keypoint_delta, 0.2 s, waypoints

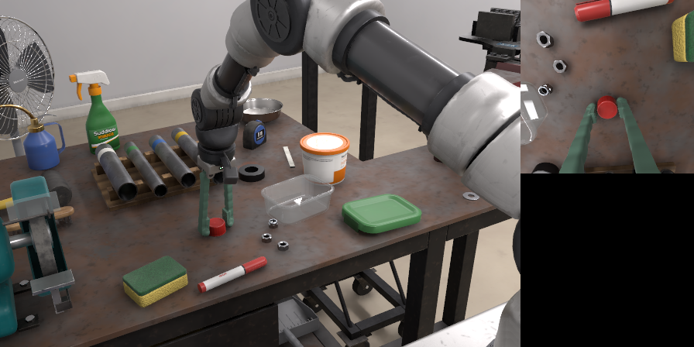R -111 572 942, -9 99 12, -82 0 -58, 38. Camera 593, -2 44 90, 100 4 0

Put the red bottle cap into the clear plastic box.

R500475500497500497504500503
